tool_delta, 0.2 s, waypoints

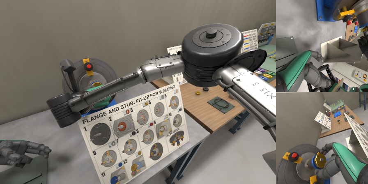R -167 292 395, -46 43 78, 89 17 43, 59, tips 15 9 124, 23 84 125, 7 84 126, -10 41 66, -21 39 59. L -323 382 168, 94 -7 -32, -23 -83 -50, 75, tips 15 -2 124, 23 -92 126, 6 -91 125, -10 -40 66, -22 -39 60. Base. Head -10 36. Camera 545, 0 62 79, 100 -1 0

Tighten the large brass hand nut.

R499499500500499502486t500509500i500492500m500491499r500500499l500500499 L500500500500500500501t500499500i500500500m500500500r500500500l500500500 B500500500
